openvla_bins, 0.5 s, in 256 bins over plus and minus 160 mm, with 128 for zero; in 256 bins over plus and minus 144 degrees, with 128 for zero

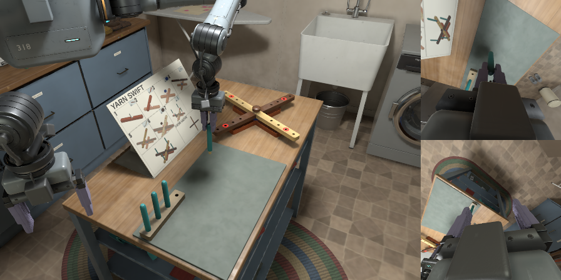R -280 138 585, 3 79 61, -94 24 -26, 94. L -4 -44 1024, 2 80 61, 97 14 -22, 17. Base. Camera 789, -3 -79 -61

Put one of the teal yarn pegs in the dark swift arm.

128 128 128 128 128 128 255 188 81 186 128 126 126 42 128 128 128
